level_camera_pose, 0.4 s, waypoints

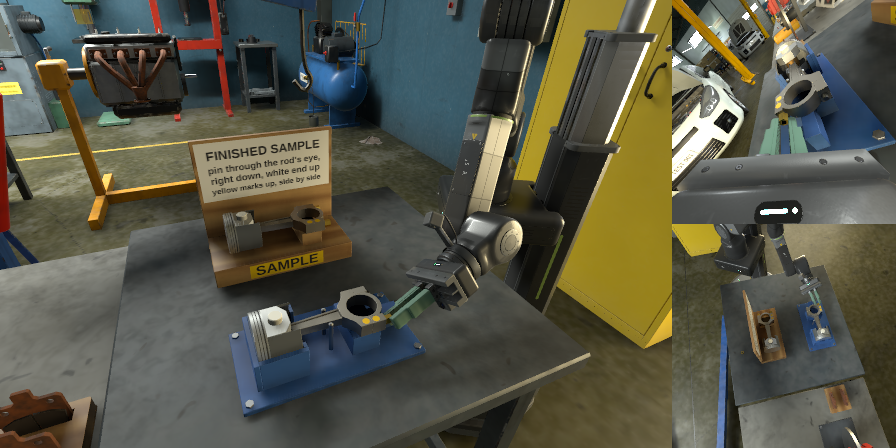R 96 411 400, -79 33 -52, -33 50 80, 12. Base. Camera 465, 0 52 85, 100 -1 0
R524603350421533448467550580012 B500500500

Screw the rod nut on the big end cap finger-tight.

R524603350417537459462516591027
